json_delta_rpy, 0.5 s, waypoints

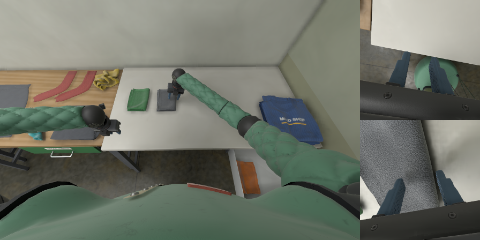R 820 50 860, 0 19 -98, 0 -98 -19, 52. L 476 345 992, 17 0 -99, 0 -100 0, 32. Base. Head 0 58. Camera 132 6 1674, 52 0 -85, 0 -100 0

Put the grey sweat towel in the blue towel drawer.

{"right": {"position": {"x": -0.2, "y": -0.6, "z": -18.0}, "rotation": {"roll": -0.2, "pitch": 0.1, "yaw": 0.1}}, "base": {"forward": 0.0, "left": -0.1, "turn_left": 0.0}, "head": {"pan": 0.1, "tilt": 0.0}}
